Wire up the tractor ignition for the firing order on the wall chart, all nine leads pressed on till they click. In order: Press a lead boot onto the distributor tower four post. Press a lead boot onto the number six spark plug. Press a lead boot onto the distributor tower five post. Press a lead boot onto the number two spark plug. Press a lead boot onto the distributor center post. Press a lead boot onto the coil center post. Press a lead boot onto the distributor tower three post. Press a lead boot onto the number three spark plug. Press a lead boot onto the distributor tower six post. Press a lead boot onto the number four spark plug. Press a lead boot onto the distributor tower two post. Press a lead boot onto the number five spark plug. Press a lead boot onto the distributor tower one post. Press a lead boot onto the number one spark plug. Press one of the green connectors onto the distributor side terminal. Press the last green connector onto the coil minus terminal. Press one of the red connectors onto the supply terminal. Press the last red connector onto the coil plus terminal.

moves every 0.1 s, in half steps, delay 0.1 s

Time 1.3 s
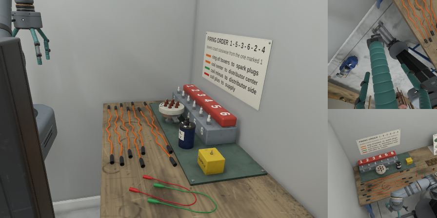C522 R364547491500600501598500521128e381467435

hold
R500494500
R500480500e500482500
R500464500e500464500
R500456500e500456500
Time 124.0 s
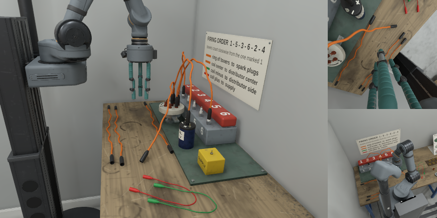C522 R478574471501600493507493401043e451451460

R519550407497466510500
R521564413497468506500
R520572419497470504500
R519574425496474502500
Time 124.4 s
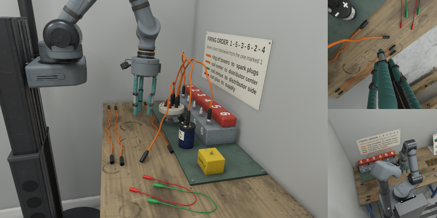C522 R483585449493599490535494407043e461459451

R517572443496480500500
R516568468498486500500
R513556490498490498500
R511540505
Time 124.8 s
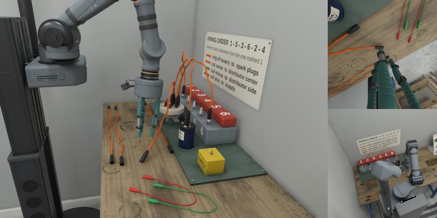C522 R486601437492599488548494413043e473472444

R505524509
hold
hold
hold
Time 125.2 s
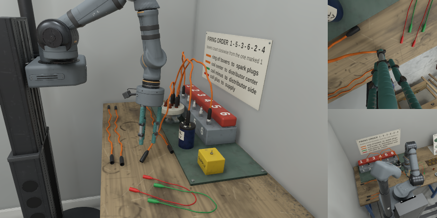C522 R487607437493599487550492414043e476478446

hold
R497516494496500502490
R492534487493500505500
R492544485489500507500
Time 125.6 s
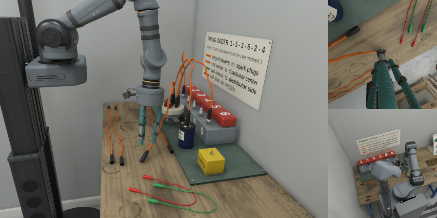C522 R487608437493599486550492414043e476479446

R492544487489500505500
R495544491491500505500
R495542495494500503500
R498534496496500500500
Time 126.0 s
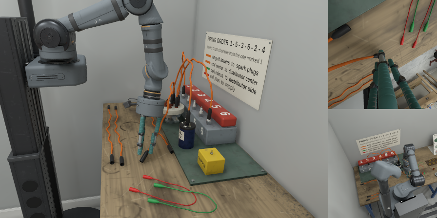C522 R485618434488597479551488415034e480489448

R500524496
R500512498
hold
hold
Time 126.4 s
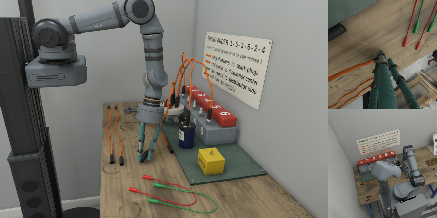C522 R485623433487597477551487415033e481495448

R500500500500500500477
R498500500
hold
hold
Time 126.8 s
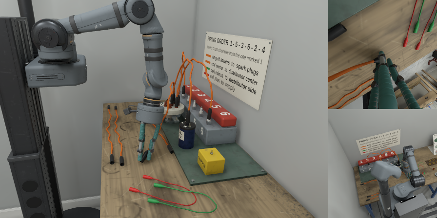C522 R485623434487597477551486415029e480495448

hold
hold
hold
hold
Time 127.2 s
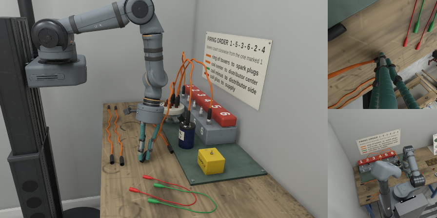C522 R485623434487597477551486415020e480495448

hold
hold
R500478500
R502452504
R508428519506498497500
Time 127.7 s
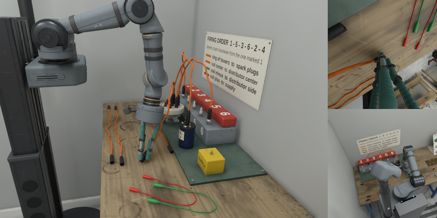C522 R485622434487597477551486415020e480493448

R512414535510494497500
R518406546511492495500
R519404552511490495500
R519404556513490494500e451416512
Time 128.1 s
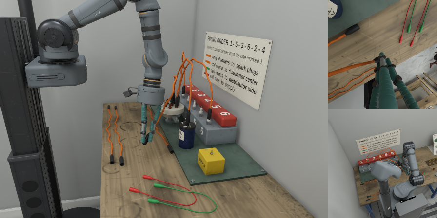C522 R487604440492598482553489416020e475476450

R521406556515488494500e442426505
R521406556517488494500
R521406556519486494500
R523406558521484493500
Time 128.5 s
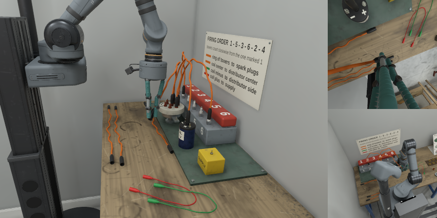C522 R491586450498600491559494420020e463459452

R523406558521484493500
R527406559524484495500
R530408563526482495500
R536412566528480495500
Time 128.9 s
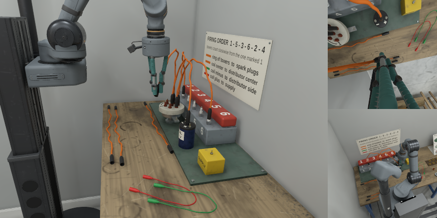C522 R496563463504600507569503427020e450451450

R541416568527480493500
R545420569528480495500
R551426572528478497500
R560434575526478497500
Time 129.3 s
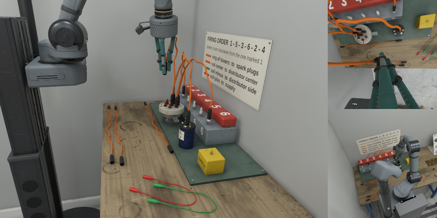C522 R504545477505596526579512439020e447449449

R566442577526480497500
R570450578524480499500
R574460578524480499500
R580476577522482499500
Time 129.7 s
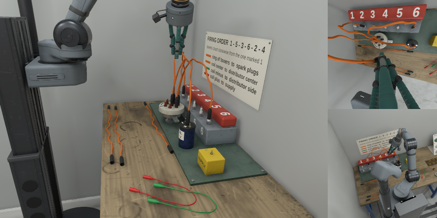C522 R517532493500590543587521455020e460453453

R584488576520482500500
R586498578518484500500
R584510578516486500500
R576526579516486500500
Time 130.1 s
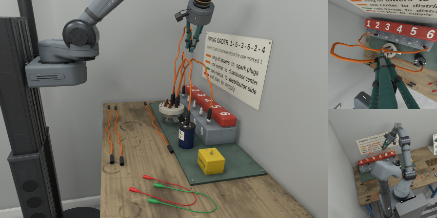C522 R533529509492583555592528471020e481465461

R566544579514486502500
R547566571512488503500
R528584563510490501500
R506594548510492501500
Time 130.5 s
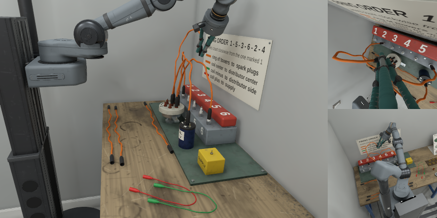C522 R546537525484578561593532484020e500486473

R488600536508492501500
R477604527506492501500e500542500
R473606524506494501500
R470604520506494501500
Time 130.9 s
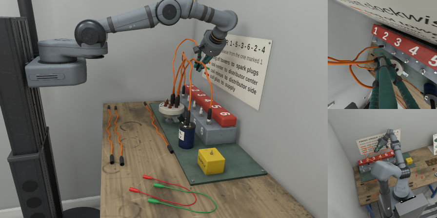C522 R545558533478574564594534492020e503497476

R472600518504494500500
R476586515502494500500
R481572512502496502500
R491554505
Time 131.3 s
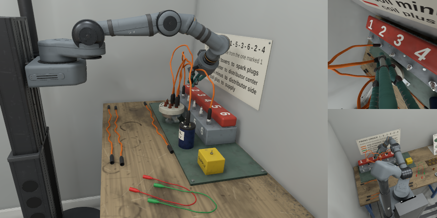C522 R539578537475571565594535498020e504506477

R498536500
R500518498
hold
hold
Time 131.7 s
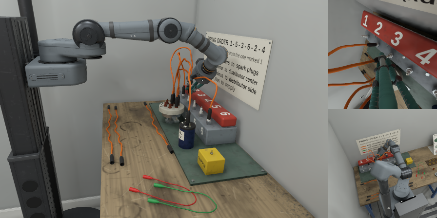C522 R538587538474571566593536499020e504511477

hold
hold
hold
hold
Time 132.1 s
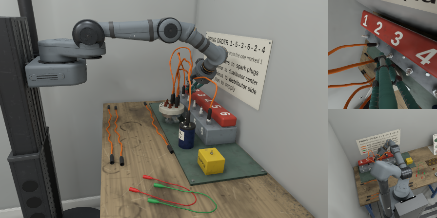C522 R538587538474571566593536499020e504511478

hold
R500508500
R500516500
R500522500
R500522500
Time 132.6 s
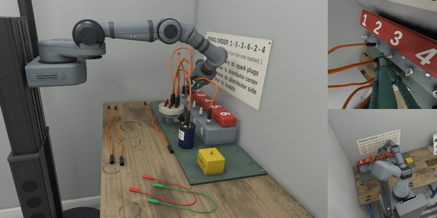C522 R538588538474571566593536499020e505512478

R500516502
R502508502
R500504500
R500504498
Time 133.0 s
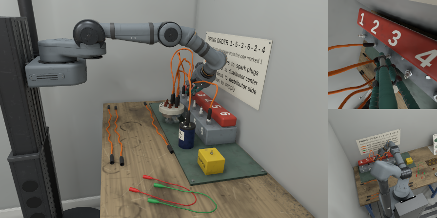C522 R538592538474571566593536499020e505515478

R500506498
R500508500
hold
R500504500
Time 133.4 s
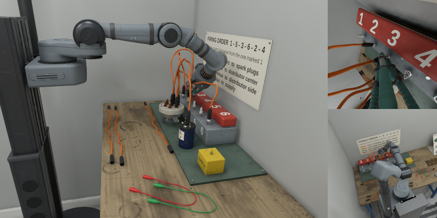C522 R538593538474571566593536499020e505516478

hold
hold
hold
R500510502
R500514502
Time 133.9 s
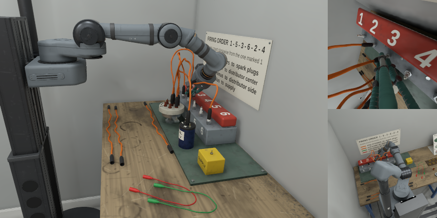C522 R538593538474571566593536499020e505516478

R499518504
R499524506
R497526506
R497526506
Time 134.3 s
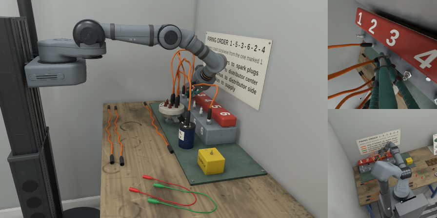C522 R538594538474570566593536499020e505518478

R497532506
R497536506
hold
R501534506
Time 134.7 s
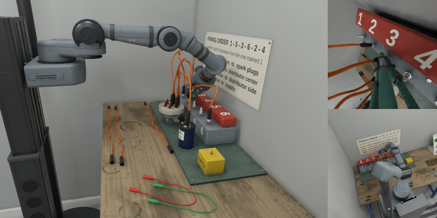C522 R538595538474569568593536499020e505519478

R499528506
R497526508
R499522504
R500516502
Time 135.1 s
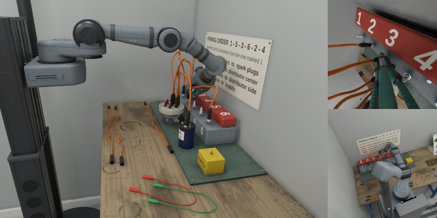C522 R538596538474569567593536499020e506520478

R500510500
R500504500
hold
R500504500
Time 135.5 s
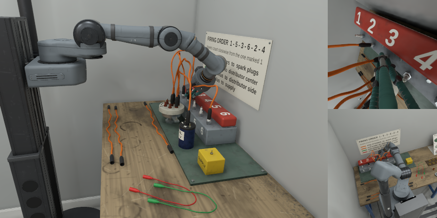C522 R538596538474570566593536499020e505518478

hold
hold
R500504500500500500510
R500504498500500500509
R500502500
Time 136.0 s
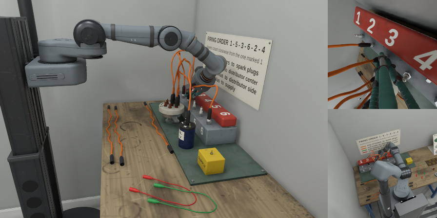C522 R538596538474570566593536499024e505518478

hold
R503488496
R510470485
R516446470
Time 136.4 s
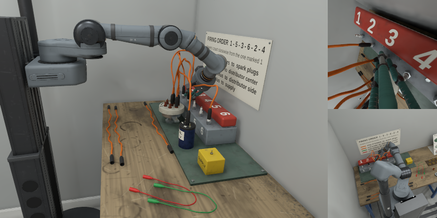C522 R538596538474571566593536499029e505518478

R523426459
R527410454500502500500
R529404458500506500500
R531402476498514498511
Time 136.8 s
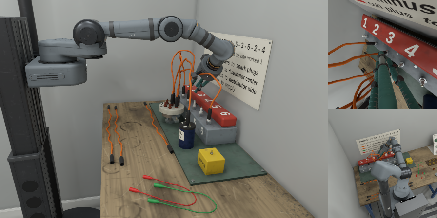C522 R544578529476571566594535497029e506510473

R535400504494522499500e488440497
R536402532492526501500
R538408548490530501500
R537414558488532499500
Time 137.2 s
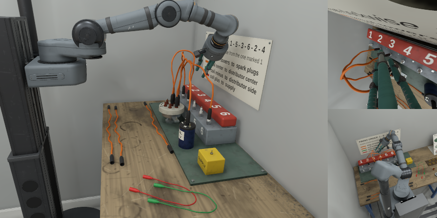C522 R550559529485574566592534482040e503497472

R532416561488534499500
R516424561486536502500
R495434559486536504500
R473448558485536506500
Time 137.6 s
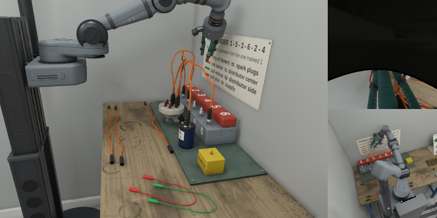C522 R556540543503581559583531454040e498485483

R456460552485536506500
R443474543485536506500
R440484534485536508500
R439490530485536510500
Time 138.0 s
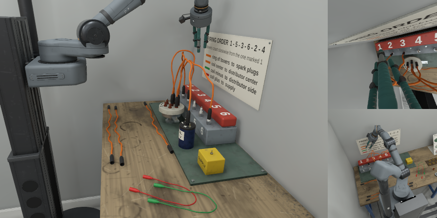C522 R548533553512586549569528433040e486470491

R441496527485534512500
R441498525486534514500
R442500521486534514500e470488536
R442502519486536514500e474492537
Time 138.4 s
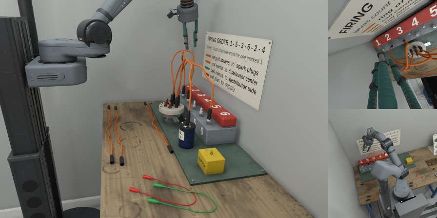C522 R533531559516592534544525413040e475463497

R446502519486536516500
R446504519488534516500
R448508519488534516500
R448508517490534515500
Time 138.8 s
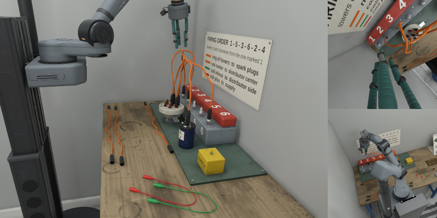C522 R521532563513597522517519403040e470461505

R452508516490534515500
R452512516490536515500
R452516516492536517500
R454518516494534517500
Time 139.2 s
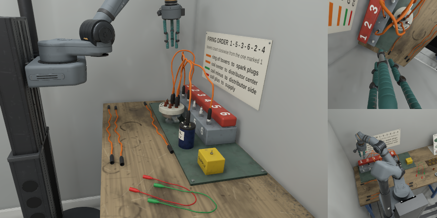C522 R512533566508599513493514401040e467461513

R455518514494534517500
R457520513494534517500
R459524513496536517500
R459528513496536517500
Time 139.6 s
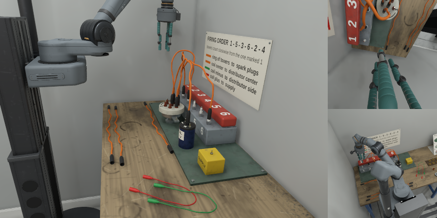C522 R501538570497600507463506407040e467463518

R461528511498534516500
R463530511498534516500
R467534510500534518500
R469540510502534518500
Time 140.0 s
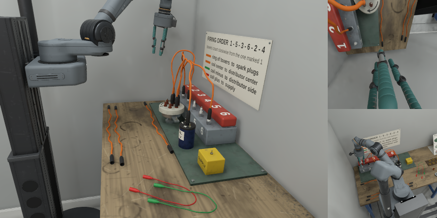C522 R493544572487599508440498420040e467464520

R473542507502536518500
R474542505502536518500
R478546503504534516500e512516482
R480550504506534515500
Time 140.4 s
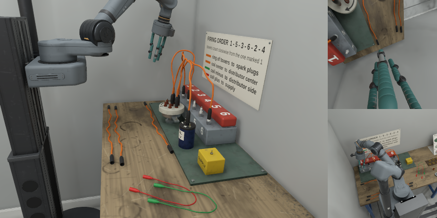C522 R487554574476596514422490438040e469466520

R482552502508536517500
R484554502510534517500
R488558499510534515500
R490562499512534515500
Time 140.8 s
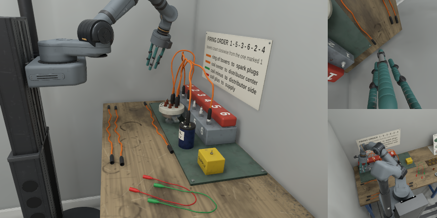C522 R483565575470592526410482459040e472470516

R492566497514534514500
R492568497514534512500
R492572497516534512500
R492578497518534512500
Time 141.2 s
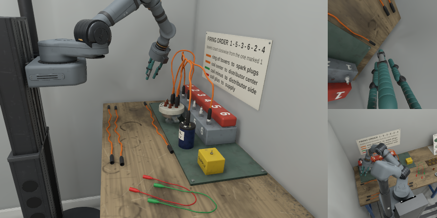C522 R481580574469585542405474481040e475476511

R491584495517534510500e502570469
R489588495519532508500e494582468
R489592495519532506500e486594465
R490588499517528504500
